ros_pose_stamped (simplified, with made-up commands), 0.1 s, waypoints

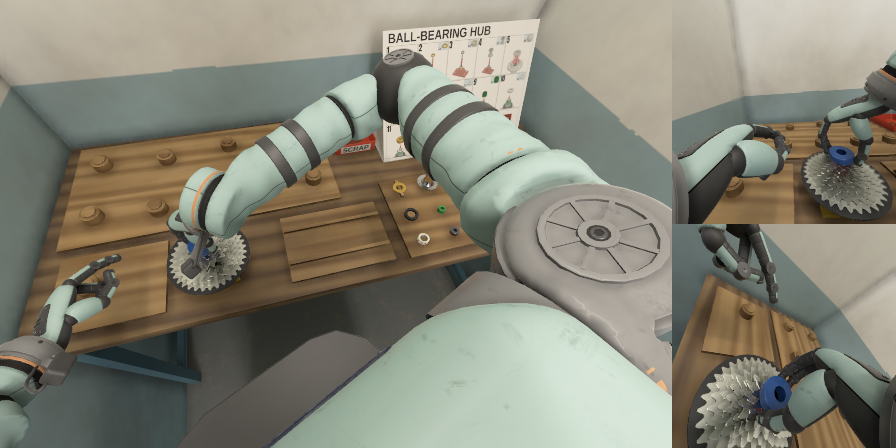R 428 -7 102, 0 -1 -100, 89 45 0, 41, tips 13 12 105, 18 66 105, 3 65 106. L 389 111 137, 17 -69 -71, -98 -5 -18, 0, tips 27 -66 80, 24 -92 102, 4 -34 54. Base. Camera 94 -42 578, 41 -34 -84, -58 -81 5
right_pose: {position: {x: 0.4282, y: -0.0069, z: 0.1018}, orientation: {x: 0.526, y: 0.851, z: -0.003, w: 0.002}}
right_gripper: {position: 0.0408}
right_thumb: {thumb_x: 0.0134, thumb_y: 0.0122, thumb_z: 0.1046}
right_index: {index_x: 0.0181, index_y: 0.0662, index_z: 0.1052}
right_middle: {middle_x: 0.0026, middle_y: 0.0650, middle_z: 0.1063}
left_pose: {position: {x: 0.3888, y: 0.1111, z: 0.1366}, orientation: {x: 0.644, y: -0.663, z: 0.329, w: 0.195}}
left_gripper: {position: 0.0000}
left_thumb: {thumb_x: 0.0274, thumb_y: -0.0656, thumb_z: 0.0797}
left_index: {index_x: 0.0238, index_y: -0.0918, index_z: 0.1023}
left_middle: {middle_x: 0.0045, middle_y: -0.0341, middle_z: 0.0539}
base: {forward: 0.0000, left: 0.0000, turn_left: 0.000}

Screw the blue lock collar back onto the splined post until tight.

right_pose: {position: {x: 0.4271, y: -0.0085, z: 0.1018}, orientation: {x: 0.317, y: 0.948, z: -0.002, w: -0.003}}
right_gripper: {position: 0.0455}
right_thumb: {thumb_x: 0.0124, thumb_y: 0.0092, thumb_z: 0.1046}
right_index: {index_x: 0.0181, index_y: 0.0692, index_z: 0.1052}
right_middle: {middle_x: 0.0026, middle_y: 0.0680, middle_z: 0.1063}
left_pose: {position: {x: 0.3887, y: 0.1107, z: 0.1367}, orientation: {x: 0.648, y: -0.661, z: 0.328, w: 0.191}}
left_thumb: {thumb_x: 0.0278, thumb_y: -0.0651, thumb_z: 0.0788}
left_index: {index_x: 0.0242, index_y: -0.0922, index_z: 0.1024}
left_middle: {middle_x: 0.0044, middle_y: -0.0341, middle_z: 0.0538}
base: {forward: 0.0002, left: -0.0006, turn_left: -0.001}
